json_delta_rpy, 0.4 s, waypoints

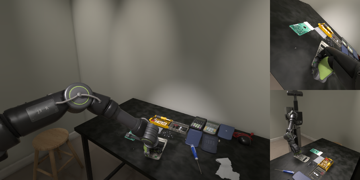R 575 -331 4, -12 6 -99, 98 18 -11, 0, tips 18 40 97, 22 60 96, 6 50 67, -12 46 60, -26 44 55. Camera 58 -644 567, 74 57 -35, 61 -79 0

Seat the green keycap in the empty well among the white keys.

{"arm": {"position": {"x": 0.0, "y": 0.1, "z": -0.1}, "grip": 0.03, "thumb": {"thumb_x": 0.0, "thumb_y": -3.0, "thumb_z": 0.1}, "index": {"index_x": 0.0, "index_y": 3.1, "index_z": 0.2}, "middle": {"middle_x": -0.1, "middle_y": -0.1, "middle_z": 0.7}, "ring": {"ring_x": 0.0, "ring_y": 0.0, "ring_z": -0.1}, "little": {"little_x": 0.1, "little_y": 0.0, "little_z": 0.7}}}
